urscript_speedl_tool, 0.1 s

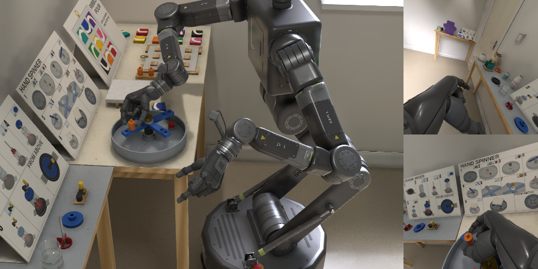R -226 1052 1579, -19 65 -74, -97 0 24, 17, tips 15 25 124, 15 70 125, 6 43 73, -10 41 64, -21 39 58. L -53 998 1189, -82 57 -5, -6 0 100, 60, tips 15 4 124, 15 -98 125, 6 -43 75, -10 -40 66, -21 -39 60. Base. Camera 1162, 0 57 82, 100 0 0

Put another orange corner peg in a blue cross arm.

speedl(in_tool([0.012, 0.001, -0.011, 0.00, 0.00, 0.00]), a=5) # right
rq_move(211) # right
set_thumb([0.000, 0.000, 0.000]) # right
set_index([0.000, 0.000, 0.000]) # right
set_middle([0.000, 0.000, 0.000]) # right
set_ring([0.000, 0.000, 0.000]) # right
set_little([0.000, 0.000, 0.000]) # right
speedl(in_tool([0.000, 0.000, 0.000, 0.00, 0.00, 0.00]), a=5) # left
rq_move(95) # left
set_thumb([0.000, 0.000, 0.000]) # left
set_index([0.000, 0.000, 0.000]) # left
set_middle([0.000, 0.000, 0.000]) # left
set_ring([0.000, 0.000, 0.000]) # left
set_little([0.000, 0.000, 0.000]) # left
set_base([0.000, 0.000, 0.00])
